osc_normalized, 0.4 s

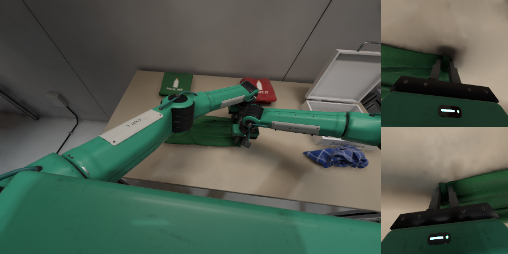R 523 -181 816, 2 1 -100, -6 100 1, 20. L 662 -168 817, 1 1 -100, 6 -100 -1, 21. Base. Head 8 55. Camera 125 8 1476, 57 8 -82, 14 -99 0

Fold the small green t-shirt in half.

[0.001, 0.021, 0.000, 0.000, 0.005, 0.001, 0.77, -0.001, 0.017, 0.000, -0.004, -0.001, -0.001, 0.77, 0.000, 0.000, 0.000, 0.000, 0.000]
